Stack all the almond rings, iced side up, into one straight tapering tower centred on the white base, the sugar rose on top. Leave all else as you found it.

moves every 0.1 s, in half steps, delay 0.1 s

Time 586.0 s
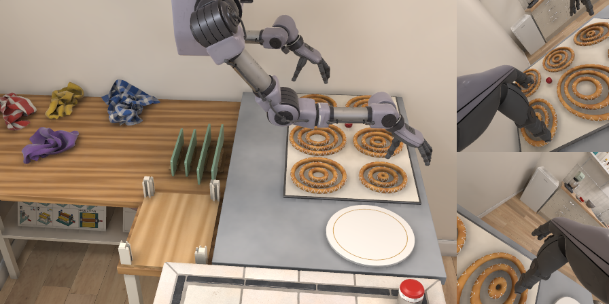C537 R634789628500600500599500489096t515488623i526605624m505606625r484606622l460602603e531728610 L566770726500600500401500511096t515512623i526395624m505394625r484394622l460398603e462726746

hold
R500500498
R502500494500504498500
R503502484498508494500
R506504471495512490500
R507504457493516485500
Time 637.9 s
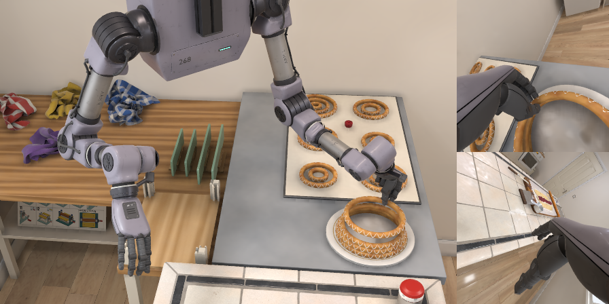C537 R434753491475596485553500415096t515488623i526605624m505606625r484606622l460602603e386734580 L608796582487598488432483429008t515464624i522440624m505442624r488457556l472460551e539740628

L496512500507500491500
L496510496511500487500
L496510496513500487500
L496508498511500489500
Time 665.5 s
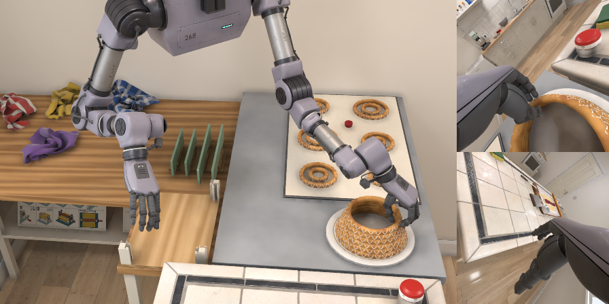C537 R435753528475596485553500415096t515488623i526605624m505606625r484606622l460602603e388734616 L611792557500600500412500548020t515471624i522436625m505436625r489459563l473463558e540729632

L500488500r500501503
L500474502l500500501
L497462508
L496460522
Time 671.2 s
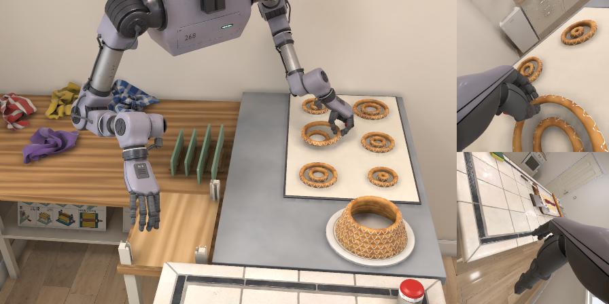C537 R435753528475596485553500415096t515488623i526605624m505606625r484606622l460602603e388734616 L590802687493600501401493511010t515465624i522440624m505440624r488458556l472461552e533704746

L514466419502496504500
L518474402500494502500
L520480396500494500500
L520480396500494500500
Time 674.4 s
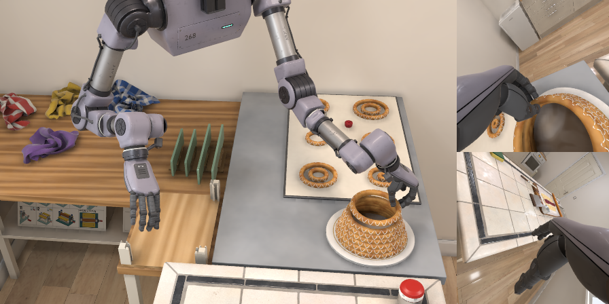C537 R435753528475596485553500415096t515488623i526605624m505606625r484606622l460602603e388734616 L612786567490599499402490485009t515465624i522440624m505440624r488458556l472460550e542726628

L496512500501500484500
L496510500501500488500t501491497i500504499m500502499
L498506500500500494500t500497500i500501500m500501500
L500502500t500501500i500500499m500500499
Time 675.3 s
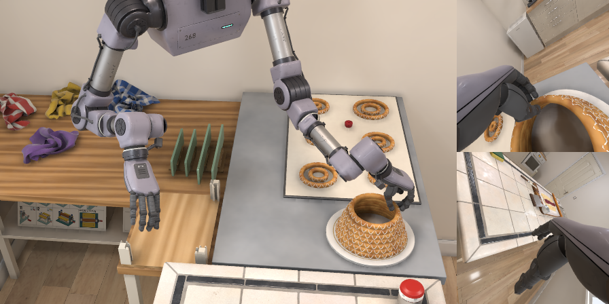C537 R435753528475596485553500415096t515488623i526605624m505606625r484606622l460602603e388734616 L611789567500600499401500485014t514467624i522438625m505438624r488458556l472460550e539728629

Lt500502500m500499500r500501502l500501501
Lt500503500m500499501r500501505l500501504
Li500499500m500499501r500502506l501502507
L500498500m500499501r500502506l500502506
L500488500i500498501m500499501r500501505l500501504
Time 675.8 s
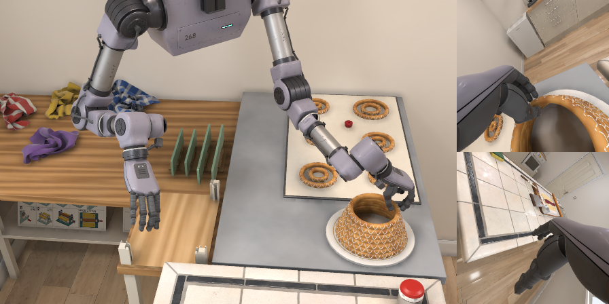C537 R435753528475596485553500415096t515488623i526605624m505606625r484606622l460602603e388734616 L611788567500600499401500485019t514470624i522437625m505436624r489459561l473462556e539728629

L500476502i500499501r500500504l500500503
L501464510t501497500m500501500r500500502
L504460522500498500500t501500501m500501500r500500501
L508472546m500500501
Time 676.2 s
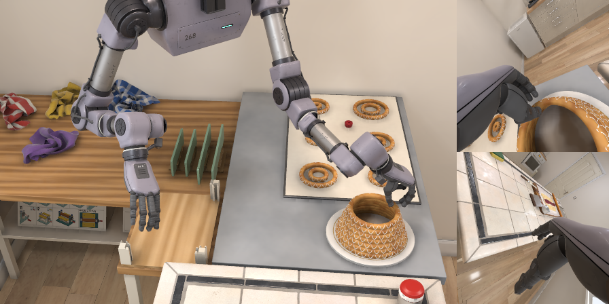C537 R435753528475596485553500415096t515488623i526605624m505606625r484606622l460602603e388734616 L612784568500600499401500485020t515470624i522435625m505436625r489460566l473462559e538729631

L511486569502496500500m500499500
L515500589502494500500
L520504599500494500500
L520508605500494500500
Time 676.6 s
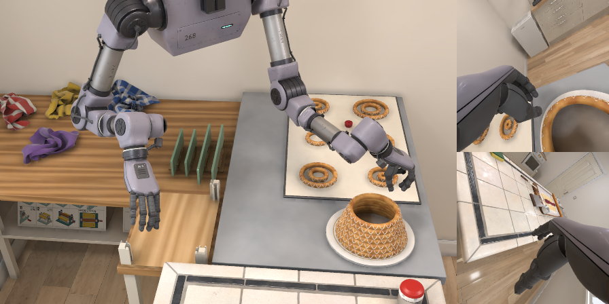C537 R435753528475596485553500415096t515488623i526605624m505606625r484606622l460602603e388734616 L614780585500600500402500482020t515471625i522435625m505435625r489460566l473462560e538736646

L518508607500492500500
L519510609500492500500
L518512605500494500500
L520514607502494500500
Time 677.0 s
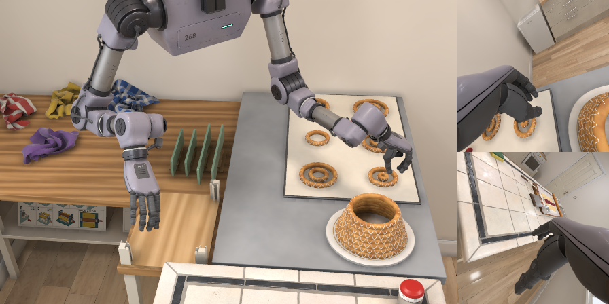C537 R435753528475596485553500415096t515488623i526605624m505606625r484606622l460602603e388734616 L618782605500600499403500477020t515471625i522435625m505435625r489460566l473462560e539740661

L520514605502492500500
L520514603500492500500
L518514605500494500500
L518512605500494500500
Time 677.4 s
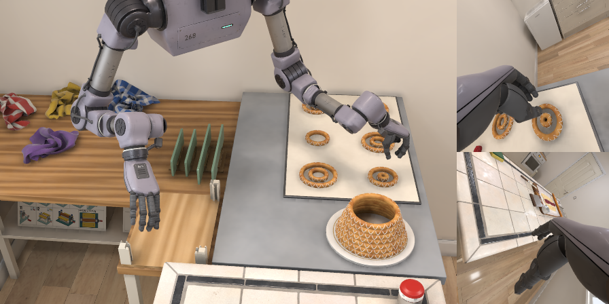C537 R435753528475596485553500415096t515488623i526605624m505606625r484606622l460602603e388734616 L623785631501600499404500471020t515471625i522435625m505435625r489460566l473462560e545738689

L518512603500494500500
L520512605500494500500
L520514607500494502500
L518512605500494500500
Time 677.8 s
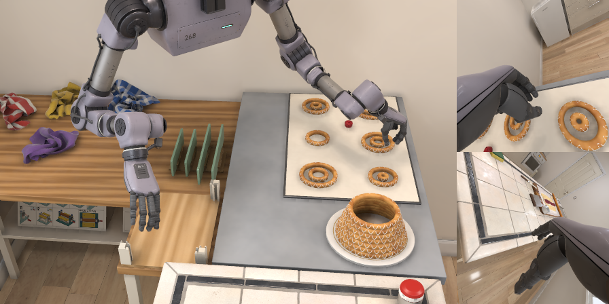C537 R435753528475596485553500415096t515488623i526605624m505606625r484606622l460602603e388734616 L627788651501600499405500468020t515471625i522435625m505435625r489460566l473462560e550731707

L518512607502492500500
L518514607502492500500
L520514605500494500500
L518514607500494500500
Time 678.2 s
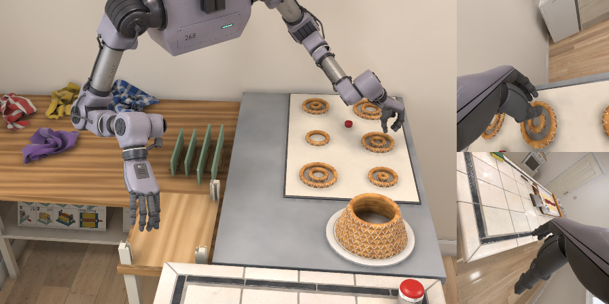C537 R435753528475596485553500415096t515488623i526605624m505606625r484606622l460602603e388734616 L631790674500600500407500463020t515471625i522435625m505435625r489460566l473462560e558716726

L518512607500494500500
L520512603500494500500
L520512605500492500500
L518512607500492500500
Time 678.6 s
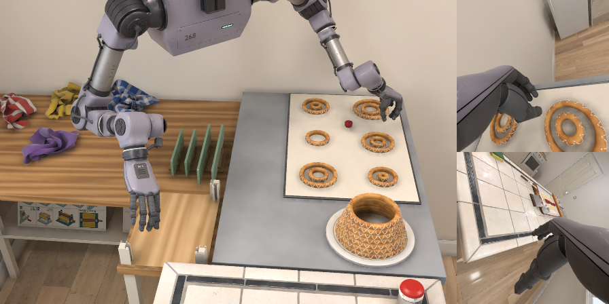C537 R435753528475596485553500415096t515488623i526605624m505606625r484606622l460602603e388734616 L636794700500600499409500458020t515471625i522435625m505435625r489460566l473462560e566695737

L518514607500494500500
L518514603500494500500
L518512603502494500500
L518512605502494500500
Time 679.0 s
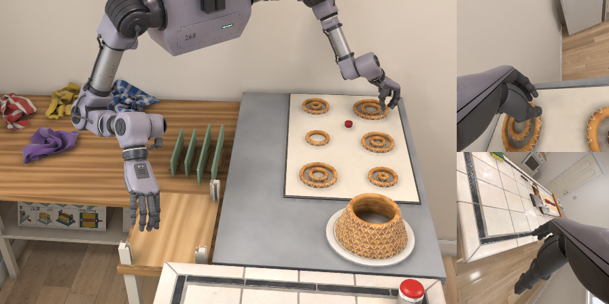C537 R435753528475596485553500415096t515488623i526605624m505606625r484606622l460602603e388734616 L639796720500600499411500454020t515471625i522435625m505435625r489460566l473462560e567690740

L518514603500494500500
L515516587500494500500
L512518571500494500500
L507518542
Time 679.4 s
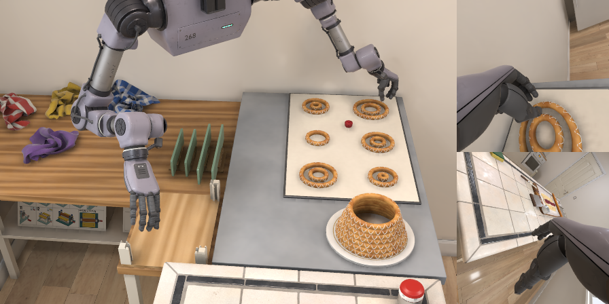C537 R435753528475596485553500415096t515488623i526605624m505606625r484606622l460602603e388734616 L643799742500600499413499450020t515471625i522435625m505435625r489460566l473462560e565693740

L504518520502498498500
L502512506
hold
hold
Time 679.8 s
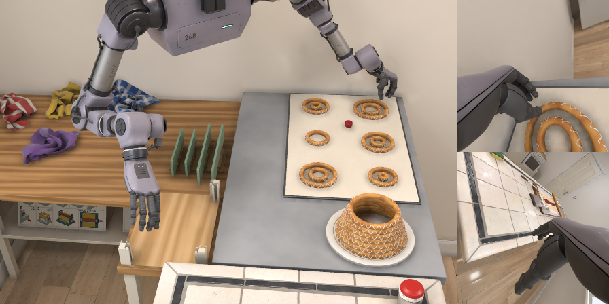C537 R435753528475596485553500415096t515488623i526605624m505606625r484606622l460602603e388734616 L644803748500600499414500449020t515471625i522435625m505435625r489460566l473462560e563699738

hold
L498510500
L498518500500500502500
L498526498
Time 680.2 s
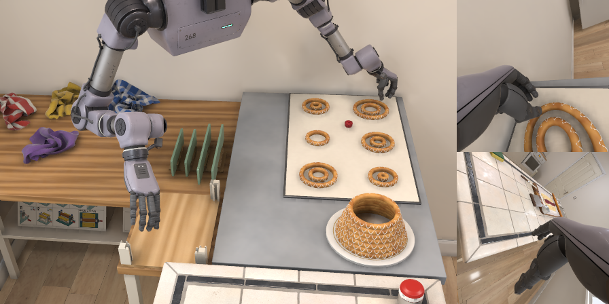C537 R435753528475596485553500415096t515488623i526605624m505606625r484606622l460602603e388734616 L644804748500600500414500448020t515471625i522435625m505435625r489460566l473462560e562702736

L500528498
L498528500
L498522500t500497500i500502500m500501500
L500512500t500497499
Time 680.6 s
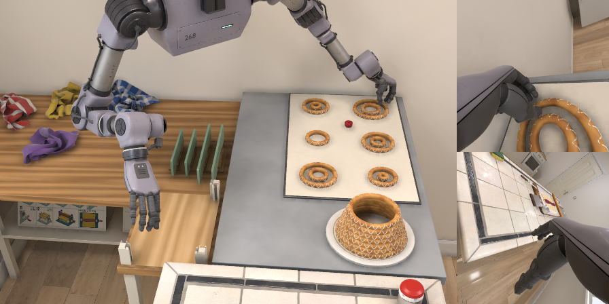C537 R435753528475596485553500415096t515488623i526605624m505606625r484606622l460602603e388734616 L644810748499600500414499448020t515471625i522435625m505435625r489460566l473462560e561709731

L500506500t500493498i500503499m500503499r500500499l500500499
Lt501488496i500505498m500505498r500500497l500500497
Lt501487496i500506498m500506498
Lr500500497
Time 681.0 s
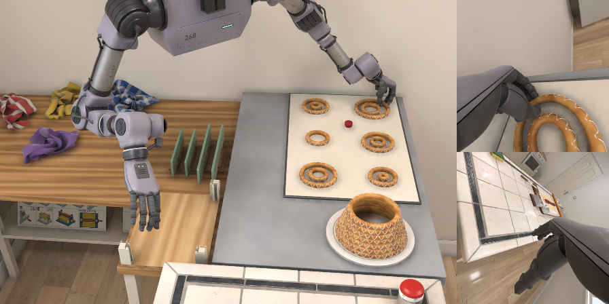C537 R435753528475596485553500415096t515488623i526605624m505606625r484606622l460602603e388734616 L644811748500600500414500449011t515465623i522439625m505438624r489460565l473462558e561709730

Lt501492498r500500497l500500498
Ll500500498
Lr500500497l500500498
Li500505499m500505498r500499497l500500498
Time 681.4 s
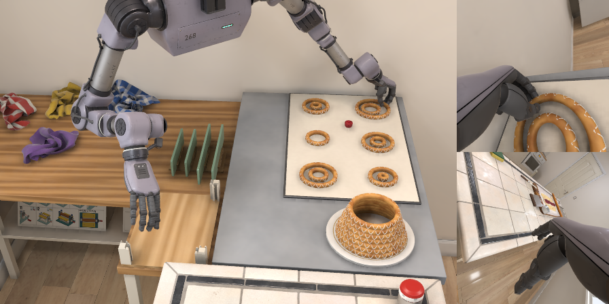C537 R435753528475596485553500415096t515488623i526605624m505606625r484606622l460602603e388734616 L644811748500600500414500449009t515463623i522439624m505438624r489460561l473462556e560710730

hold
Lt501492497r500499498l500499498
hold
Lt501491497r500499498l500499498
L500490500500500502500
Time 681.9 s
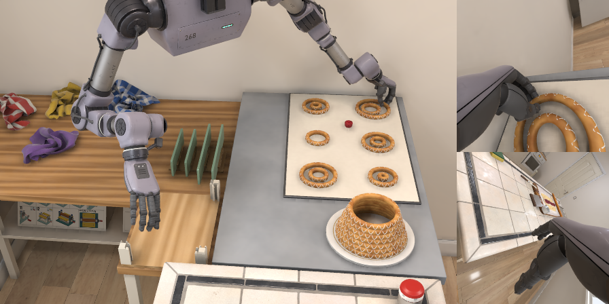C537 R435753528475596485553500415096t515488623i526605624m505606625r484606622l460602603e388734616 L644811748500600500414500449009t515463623i522440625m505439624r488459557l473461553e560710730

L500474500498500506500
L504454494495502508500r500499499l500499499
L503442484493506511500
L497446464495512510500
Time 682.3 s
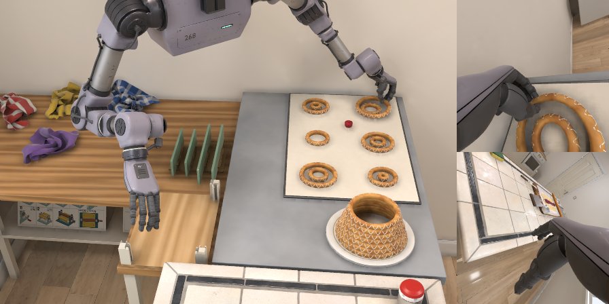C537 R435753528475596485553500415096t515488623i526605624m505606625r484606622l460602603e388734616 L644806747497600498414496449009t515464623i522440625m505439624r488458556l472461551e563702735

L491460442496520506500
L485476417498528504500
L484484403498532502500
L484486393498534502500
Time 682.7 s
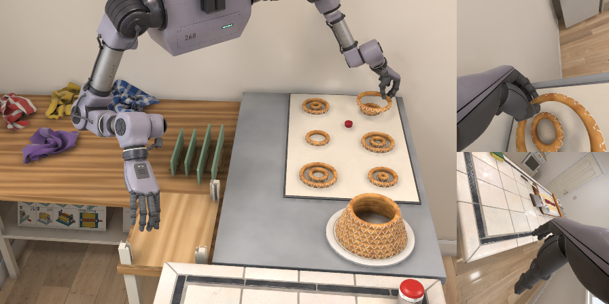C537 R435753528475596485553500415096t515488623i526605624m505606625r484606622l460602603e388734616 L642797735491600497408491462009t515464623i522440625m505439624r488457555l472460551e569686740

L484488395498534502500
L486488395498536500500
L486486395500536500500
L484486395500536500500
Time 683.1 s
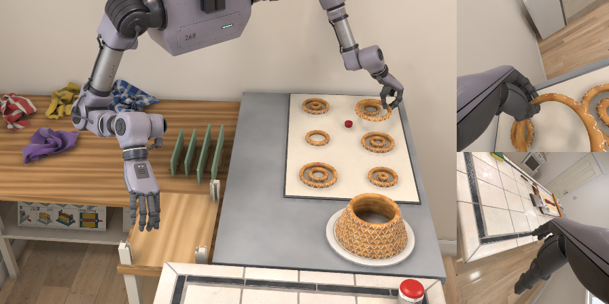C537 R435753528475596485553500415096t515488623i526605624m505606625r484606622l460602603e388734616 L638794710490600499401490490009t515464623i522440625m505439624r488457555l472460551e574682738

L482488393498536500500
L478488393498536502500
L478488397500534502500
L480486395500536500500
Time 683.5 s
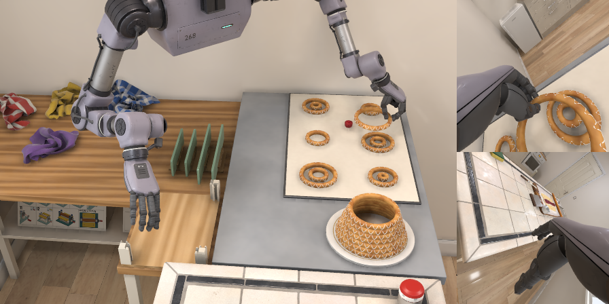C537 R435753528475596485553500415096t515488623i526605624m505606625r484606622l460602603e388734616 L634791690490599502401490514009t515464623i522440625m505440624r488457555l472460551e574685737

L476488394498536500500
L476488396498536500500
L476488396498536500500
L476486394500536500500
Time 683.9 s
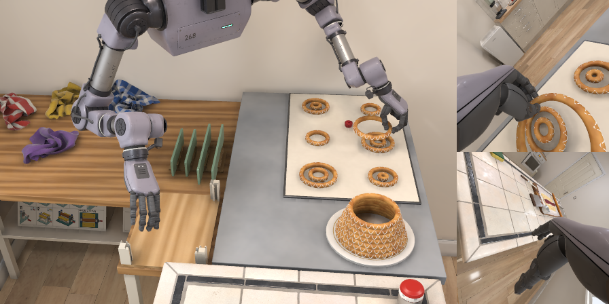C537 R435753528475596485553500415096t515488623i526605624m505606625r484606622l460602603e388734616 L629788664491600504410490542009t515464623i522440625m505440624r488457555l472460551e568702732

L474486394500536500500
L474486398500536500500
L472488396500536500500
L470488396500536500500
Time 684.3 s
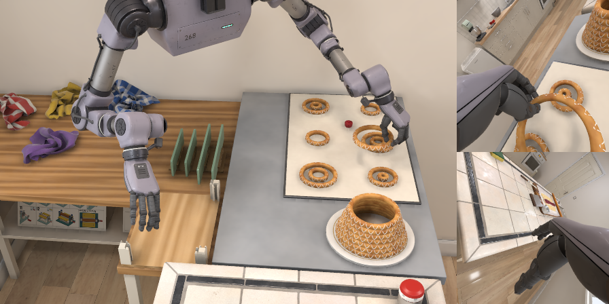C537 R435753528475596485553500415096t515488623i526605624m505606625r484606622l460602603e388734616 L623785641492600506424490565009t515464623i522440625m505440624r488457555l472460551e562719718

L470488400500536500500
L470486402500536500500
L470486400500534500500
L468488400500534500500
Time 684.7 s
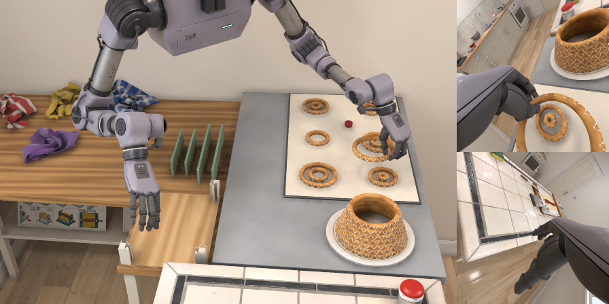C537 R435753528475596484553500415096t515488623i526605624m505606625r484606622l460602603e388734616 L617783622494600508442490581009t515464623i522440625m505440624r488457555l472460551e558729703

L466488398500536500500
L466488400500536500500t500490497m500503499
L466490400500536500500
L466492400500534500500
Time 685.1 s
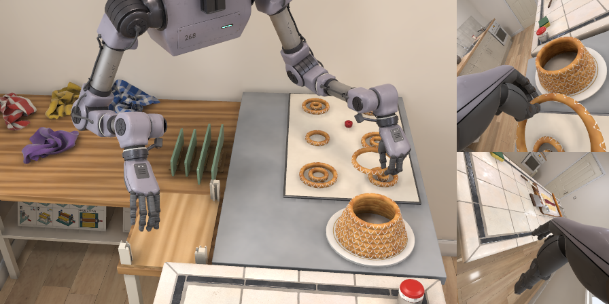C537 R435753528475596484553500415096t515488623i526605624m505606625r484606622l460602603e388734616 L610780600496600509465490593009t515464623i522440625m505440624r488457555l472460551e553737680

L464492400500534500500
L462492399500536500500
L462494401500536500500
L462494399500536500500
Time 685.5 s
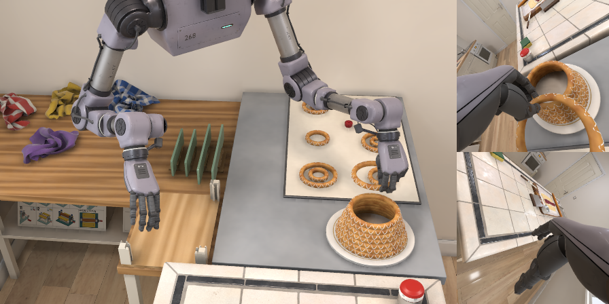C537 R435753528475596485553500415096t515488623i526605624m505606625r484606622l460602603e388734616 L601779575499600510495490599009t515464623i522440625m505439624r488457555l472460551e548735651

L462494405500534500500
L465496416500528500500
L471500432500524500500
L482504455500516500500
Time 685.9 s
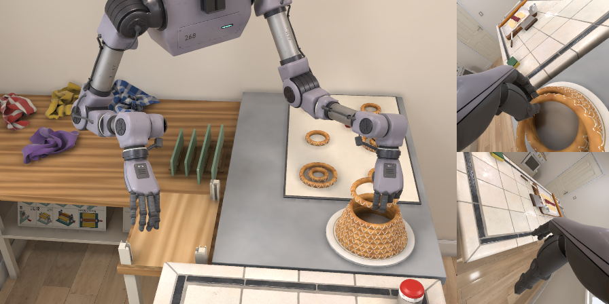C537 R435753528475596484553500415096t515488623i526605624m505606625r484606622l460602603e388734616 L593778555501599510518490598009t515464623i522440625m505439624r488457555l472460551e547727633

L492508477498508500500
L498506494
L498502500500500500500
hold
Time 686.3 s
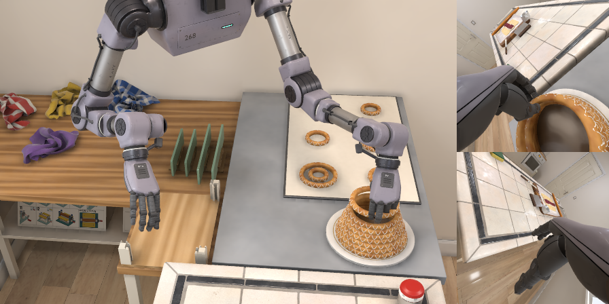C537 R435753528475596485553500415096t515488623i526605624m505606625r484606622l460602603e388734616 L591779551502600509524491597009t515464623i522440625m505439624r488457555l472460551e547725630

hold
L502506500502500500500
L504512500504500500500
L504514500
